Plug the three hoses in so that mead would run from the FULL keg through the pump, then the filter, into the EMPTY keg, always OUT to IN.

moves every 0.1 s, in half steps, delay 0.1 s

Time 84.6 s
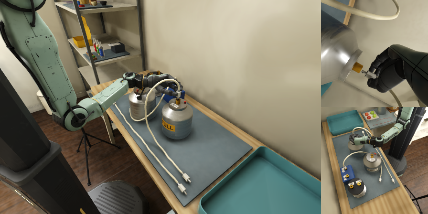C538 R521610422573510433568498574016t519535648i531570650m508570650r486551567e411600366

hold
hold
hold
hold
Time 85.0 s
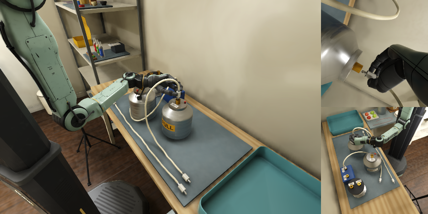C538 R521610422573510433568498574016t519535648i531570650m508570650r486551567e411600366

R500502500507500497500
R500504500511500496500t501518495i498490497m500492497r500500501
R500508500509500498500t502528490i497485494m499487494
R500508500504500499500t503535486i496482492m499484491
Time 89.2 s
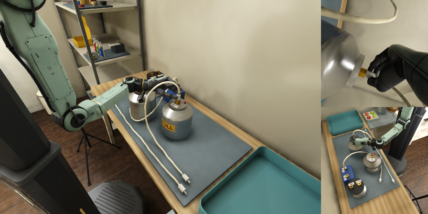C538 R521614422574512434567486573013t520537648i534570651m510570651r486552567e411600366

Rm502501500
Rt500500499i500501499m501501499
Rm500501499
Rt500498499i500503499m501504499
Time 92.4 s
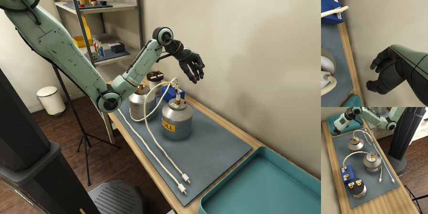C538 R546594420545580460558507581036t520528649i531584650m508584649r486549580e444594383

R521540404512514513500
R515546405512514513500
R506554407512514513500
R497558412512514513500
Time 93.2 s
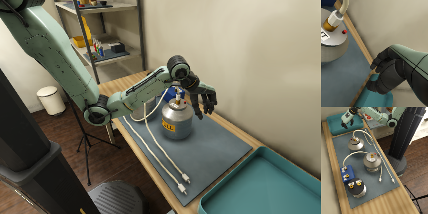C538 R546618381521593470574505567036t520528649i531584650m508584649r486549580e436597368

R472574427511514508500
R470572427511512508500
R470570425511512506500
R468568424511512506500
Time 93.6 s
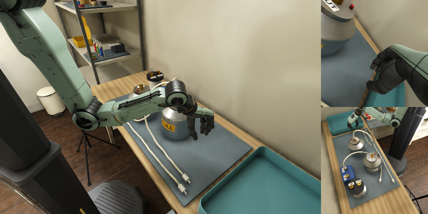C538 R540634364513596477580504560036t520528649i531584650m508584649r486549580e428599365

R466566424511510506500
R469566422511510506500
R470568427511510504500
R470570435510508502500
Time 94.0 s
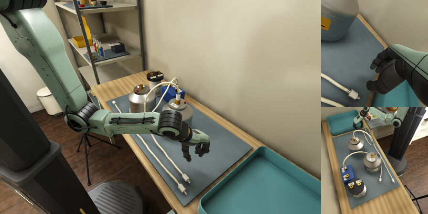C538 R532649348507599485584502554036t520528649i531584650m508584649r486549580e424599363

R476564456506506499500
R486552477502504498500
R494528491
R498508498
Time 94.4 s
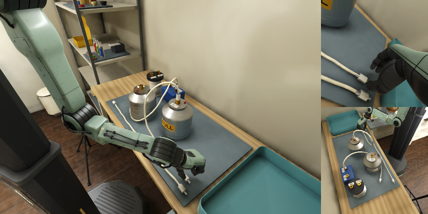C538 R528662339506599490586500551036t520528649i531584650m508584649r486549580e423599362

hold
hold
R496506507500496500500
R493514513500492502500
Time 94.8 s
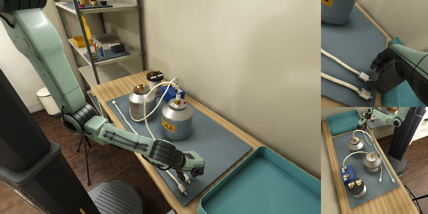C538 R528663340507599490585500552036t520528649i531584650m508584649r486549580e423599362

R493520515500490502500
R495520513500492500500
R496522507500496500500
R495522503500498500500
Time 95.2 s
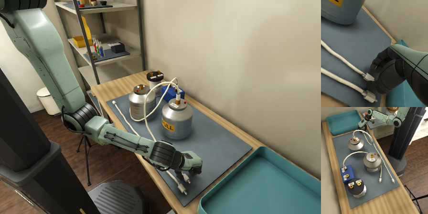C538 R526668343506599490582501557036t520528649i531584650m508584649r486549580e423599362

R496520499
R495518497
R498510498
R500504500
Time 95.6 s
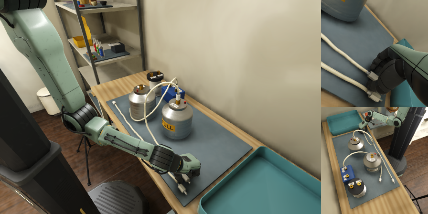C538 R526671342507599490582500557036t520528649i531583650m508584649r486549580e423599362

hold
hold
hold
hold
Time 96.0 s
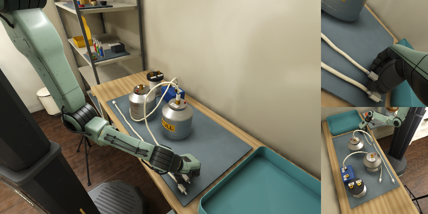C538 R526671342507599490582500557036t520528649i531583650m508584649r486549580e423599362

Rt500501500i500498500m500499500
Rt500504500i500494500m500496500
hold
Rt500504500i500493499m500496500
Rt500504500i500493499m500496500
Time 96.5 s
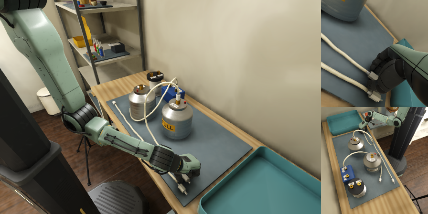C538 R526671342507599490582500557030t520531649i531580650m508581649r486549580e423599362

Rt500504500i500494500m500496500
Rt499504500i500496500m500496500
Rt499504500i500495500m500496500
Rt500499500i500499499m500496500
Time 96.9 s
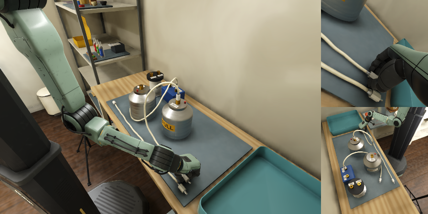C538 R526671342507599490582500557020t519535649i531574650m508576650r486549580e423599362

Rm500496500
Rt501505499i499497499m500499500
Rt501512497i499494499m500499499r500500497
Rt501518495i499491498m500497497r500500496
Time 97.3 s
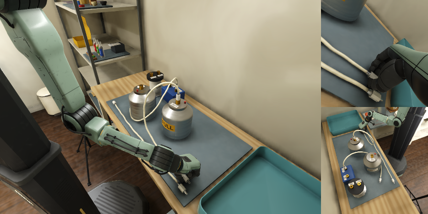C538 R526671342507599490582500557019t520535649i531574650m508573650r486549580e423599362

Rm500494497
R500496500i498491497r500500497
R505472505496496501500t502514496r500500497
R512446513492492500500r500500497
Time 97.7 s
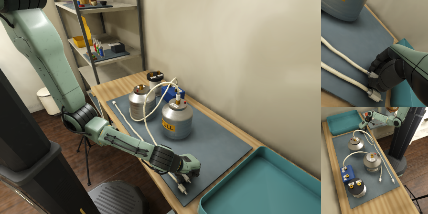C538 R526670342506599490582501557017t519538648i531573650m508574649r486549575e423599362

R520432524485484501500r500501497
R526430534479478504500r500501497
R531436539475478503500
R533446541473478503500r500501497
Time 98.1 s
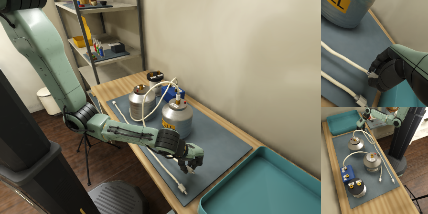C538 R531656348507597477574510567017t519537648i531573650m508574649r486550571e426599363

R533450541471478500500
R531452541471478500500
R529454540474478499500r500501498
R531456541474478499500
